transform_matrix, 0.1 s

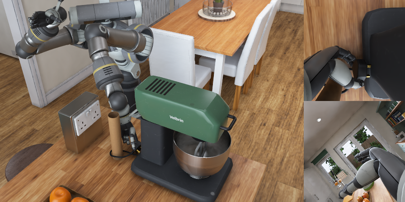R 601 50 490, 49 87 6, 83 -49 27, 81, tips 13 -10 103, 18 89 104, 3 90 105, -11 90 102, -24 88 86. L 637 454 40, 55 62 -57, 55 25 80, 41, tips 10 -10 105, 20 -63 106, 6 -64 105, -9 -36 47, -18 -35 43. Camera 1406 1001 929, -70 -42 -57, -51 86 -2
right matrix: -0.264 0.831 0.490 0.601 0.084 -0.486 0.870 0.050 0.961 0.271 0.059 0.490; gripper: 0.081; thumb: 0.013 -0.010 0.103; index: 0.018 0.089 0.104; middle: 0.003 0.090 0.105; ring: -0.011 0.090 0.102; little: -0.024 0.088 0.086
left matrix: -0.632 0.548 0.548 0.637 0.748 0.248 0.615 0.454 0.201 0.799 -0.567 0.040; gripper: 0.041; thumb: 0.010 -0.010 0.105; index: 0.020 -0.063 0.106; middle: 0.006 -0.064 0.105; ring: -0.009 -0.036 0.047; little: -0.018 -0.035 0.043

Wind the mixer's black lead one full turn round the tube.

right matrix: -0.263 0.831 0.490 0.601 0.084 -0.487 0.870 0.050 0.961 0.270 0.058 0.490
left matrix: -0.721 0.523 0.454 0.623 0.666 0.342 0.663 0.456 0.191 0.781 -0.595 0.036; gripper: 0.026; thumb: 0.012 -0.037 0.099; index: 0.019 -0.053 0.103; middle: 0.005 -0.052 0.102; little: -0.018 -0.034 0.043
